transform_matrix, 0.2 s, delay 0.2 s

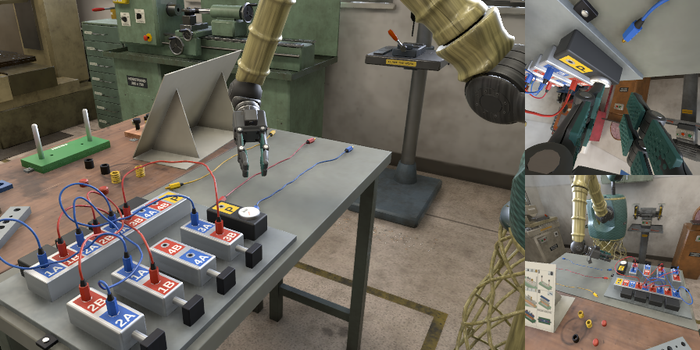R 441 -593 127, 45 72 -53, -85 52 -1, 32. Camera 1036 171 548, -57 -71 -42, -77 63 -1
matrix: -0.272 -0.853 0.446 0.441 -0.452 0.522 0.723 -0.593 -0.849 -0.005 -0.528 0.127; gripper: 0.032

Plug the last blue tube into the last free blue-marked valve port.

matrix: -0.216 -0.734 0.644 0.422 -0.238 0.680 0.694 -0.608 -0.947 -0.003 -0.322 0.092
